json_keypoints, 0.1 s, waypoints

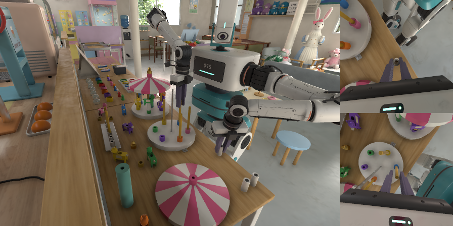R 288 -29 152, 0 0 -100, -97 -23 0, 25. L 275 247 34, -14 -22 -97, -85 52 0, 20. Base. Camera 826 596 549, -53 -70 -48, -81 59 2
{"right": {"points": [288.1, -28.5, 271.9, 309.6, -23.6, 151.8, 266.1, -34.0, 151.9]}, "left": {"points": [291.4, 273.7, 150.0, 257.9, 257.7, 34.1, 292.4, 236.6, 34.1]}, "base": [0.0, 0.0, 0.000]}

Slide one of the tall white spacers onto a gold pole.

{"right": {"points": [291.3, -29.1, 311.9, 314.3, -23.8, 191.9, 267.9, -35.0, 192.0]}, "left": {"points": [293.0, 271.8, 178.4, 268.2, 250.5, 62.5, 285.2, 240.1, 62.5]}, "base": [-0.4, 0.1, 0.000]}
